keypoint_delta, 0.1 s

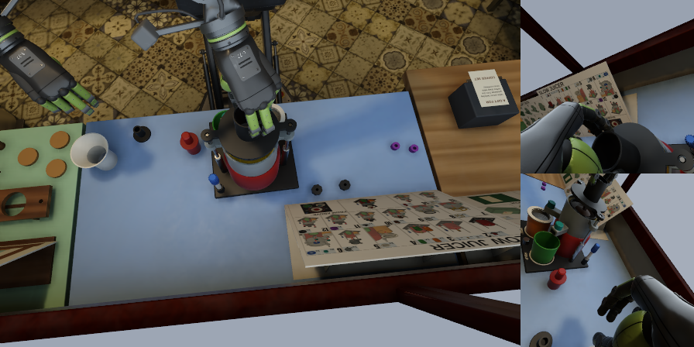R -384 501 315, 1 100 0, 74 -1 -68, 21, tips 15 29 124, 24 65 125, 6 65 125, -10 40 66, -21 39 59. L -33 442 241, -1 100 -1, -57 0 82, 45, tips 16 -17 124, 24 -76 126, 6 -77 125, -10 -43 56, -22 -42 51. Base. Camera 1513, -2 96 29, 100 2 0

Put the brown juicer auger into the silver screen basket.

R500500500496500503503500497i500501500m500500500r500500500l500500500 L499505500509500488492500512t501482497i499509499m501510497r500501500l501501501 B500500500
